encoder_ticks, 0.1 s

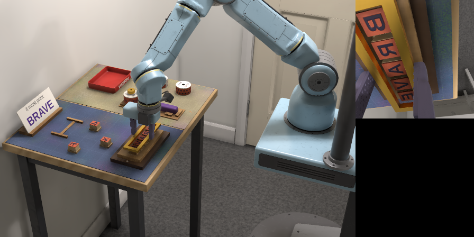R joints -15 45 35 99 -49 54 -36, 474 334 58, 1 1 -100, -100 2 -1, 47. Torso joints 494. Base. Camera -117 1535 991, 32 -77 -55, -92 -39 0
1873,2562,2452,3179,1492,2662,1638,47,494,0,0,2048

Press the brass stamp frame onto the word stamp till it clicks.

1871,2566,2449,3180,1490,2657,1642,38,494,0,0,2048
